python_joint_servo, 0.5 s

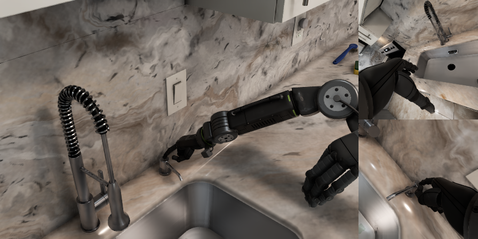R joints -47 135 5 69 109 -22 44, 617 -551 46, 14 -6 -99, 85 -50 15, 0, tips 28 66 80, 24 99 99, 4 34 54, -8 31 49, -18 32 45. L joints 167 2 -120 73 -43 81 -124, 403 -47 398, 0 0 -100, -100 0 0, 81, tips 13 10 103, 18 -89 104, 3 -90 105, -11 -90 102, -24 -88 86. Torso joints 646. Camera 634 331 760, -1 -85 -53, -100 3 -3
right.servo_j([-0.822, 2.354, 0.088, 1.197, 1.899, -0.376, 0.776])
right.gripper.move(0.000)
right.move_thumb(0.028, 0.066, 0.080)
right.move_index(0.024, 0.099, 0.099)
right.move_middle(0.004, 0.034, 0.054)
right.move_ring(-0.008, 0.031, 0.049)
right.move_little(-0.018, 0.032, 0.045)
left.servo_j([2.915, 0.034, -2.088, 1.281, -0.755, 1.410, -2.156])
left.gripper.move(0.081)
left.move_thumb(0.013, 0.010, 0.103)
left.move_index(0.018, -0.089, 0.104)
left.move_middle(0.003, -0.090, 0.105)
left.move_ring(-0.011, -0.090, 0.102)
left.move_little(-0.024, -0.088, 0.086)
torso.move(0.646)

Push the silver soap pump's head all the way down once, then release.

right.servo_j([-0.880, 2.336, 0.157, 1.147, 1.952, -0.447, 0.685])
right.move_index(0.025, 0.076, 0.105)
right.move_little(-0.018, 0.031, 0.046)
left.servo_j([2.905, 0.024, -2.089, 1.263, -0.756, 1.415, -2.162])
torso.move(0.645)
